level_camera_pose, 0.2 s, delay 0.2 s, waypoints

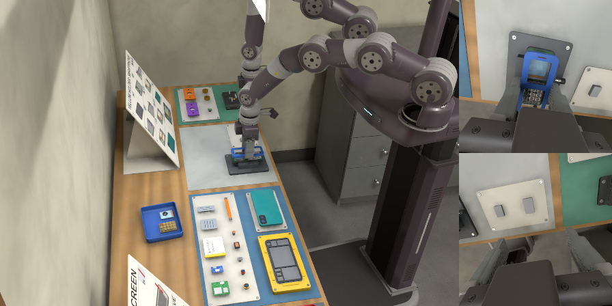R 81 957 1563, 0 100 -1, -17 1 99, 94. L 68 1008 1345, -1 100 2, -16 -2 99, 46. Base. Camera 1070, 0 61 80, 100 -1 0
R520739641500600499483501599094 L517752586499600502484498599046 B500500500

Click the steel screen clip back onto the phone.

R520739641500600500483500599094 L517754586499600502484498599036
